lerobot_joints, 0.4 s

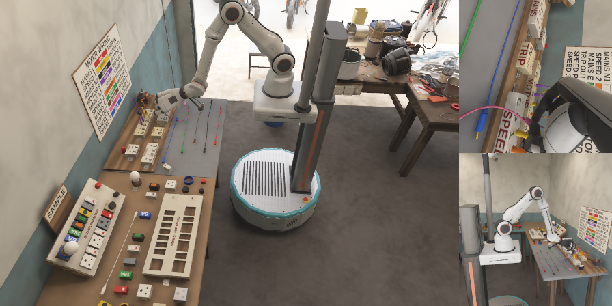R joints -11 39 122 23 -49 -57, 710 61 73, 61 -51 -60, 64 77 0, 0, tips 25 53 155, 27 77 157, 9 64 88, -15 61 80, -31 60 72. Torso joints 584. Base. Camera 201 1439 1132, 6 -70 -71, -100 -8 0
{"j1.pos": -11.1, "j2.pos": 38.9, "j3.pos": 122.0, "j4.pos": 23.1, "j5.pos": -49.4, "j6.pos": -56.6, "grip.pos": 0, "thumb_x.pos": 24.9, "thumb_y.pos": 53.4, "thumb_z.pos": 155.0, "index_x.pos": 26.9, "index_y.pos": 77.3, "index_z.pos": 157.5, "middle_x.pos": 9.2, "middle_y.pos": 63.8, "middle_z.pos": 88.4, "ring_x.pos": -14.6, "ring_y.pos": 61.2, "ring_z.pos": 79.6, "little_x.pos": -31.4, "little_y.pos": 59.5, "little_z.pos": 72.2, "t1.pos": 583.7, "forward.pos": 0.0, "left.pos": 0.0, "turn_left.pos": 0.0}

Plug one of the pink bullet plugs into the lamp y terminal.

{"j1.pos": -11.2, "j2.pos": 36.6, "j3.pos": 124.0, "j4.pos": 23.1, "j5.pos": -49.0, "j6.pos": -56.8, "grip.pos": 0, "thumb_x.pos": 25.6, "thumb_y.pos": 61.4, "thumb_z.pos": 151.1, "index_x.pos": 28.0, "index_y.pos": 69.3, "index_z.pos": 153.3, "middle_x.pos": 9.2, "middle_y.pos": 63.8, "middle_z.pos": 88.3, "ring_x.pos": -14.9, "ring_y.pos": 61.6, "ring_z.pos": 79.1, "little_x.pos": -30.7, "little_y.pos": 59.4, "little_z.pos": 72.3, "t1.pos": 583.8, "forward.pos": 0.0, "left.pos": 0.0, "turn_left.pos": 0.0}
